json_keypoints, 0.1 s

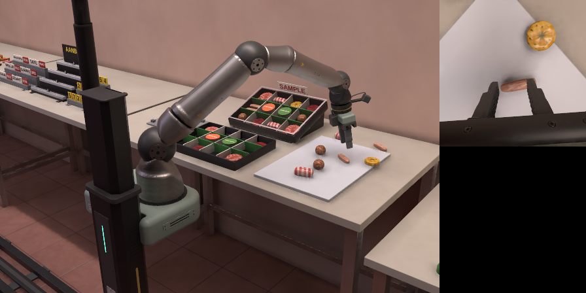R 637 -300 79, 16 -12 -98, -60 -80 0, 40. Base. Camera -831 -1109 762, 66 64 -39, 69 -72 -3
{"arm": {"points": [618.2, -285.8, 196.1, 655.2, -276.4, 78.4, 619.0, -324.5, 78.6]}, "base": [0.0, 0.0, 0.000]}

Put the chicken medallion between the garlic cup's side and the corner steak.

{"arm": {"points": [632.1, -322.4, 192.6, 672.3, -296.6, 74.0, 621.6, -369.0, 74.0]}}
